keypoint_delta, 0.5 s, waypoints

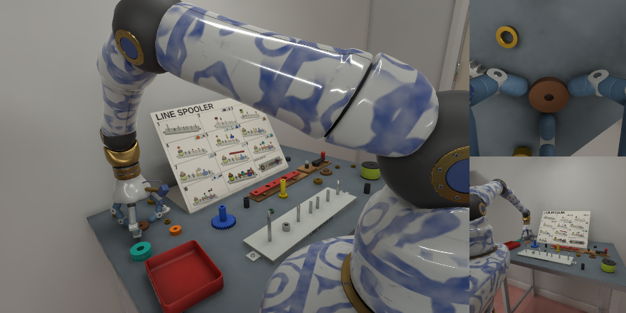R -273 385 566, 0 100 0, -72 0 -69, 46, tips 0 -31 133, 27 15 133, -27 15 133. Base. Camera 1185, -3 35 94, 100 8 0

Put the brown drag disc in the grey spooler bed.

R499499502506500505494501494t500497502i505504504m498502502 B500500500
